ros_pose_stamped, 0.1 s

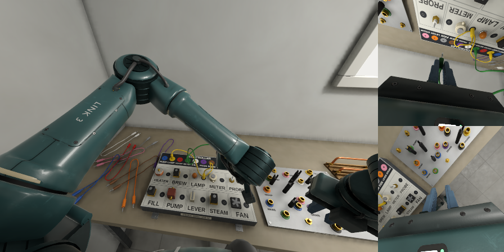R 349 -229 186, 24 -10 -97, -40 -92 0, 22. L 452 0 182, 68 16 -71, -24 97 -1, 11. Base. Head 20 34. Camera 112 30 537, 78 28 -56, 34 -94 0
right_pose: {position: {x: 0.3495, y: -0.2289, z: 0.1865}, orientation: {x: 0.971, y: -0.202, z: 0.129, w: 0.024}}
right_gripper: {position: 0.0217}
left_pose: {position: {x: 0.4517, y: 0.0003, z: 0.1820}, orientation: {x: -0.112, y: 0.919, z: 0.041, w: 0.377}}
left_gripper: {position: 0.0107}
base: {forward: 0.0000, left: 0.0000, turn_left: 0.000}
head: {pan: 0.348, tilt: 0.600}

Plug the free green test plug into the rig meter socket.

right_pose: {position: {x: 0.3497, y: -0.2287, z: 0.1865}, orientation: {x: 0.971, y: -0.202, z: 0.129, w: 0.024}}
left_pose: {position: {x: 0.4488, y: -0.0007, z: 0.1300}, orientation: {x: -0.103, y: 0.920, z: 0.042, w: 0.376}}
left_gripper: {position: 0.0000}
head: {pan: 0.346, tilt: 0.600}
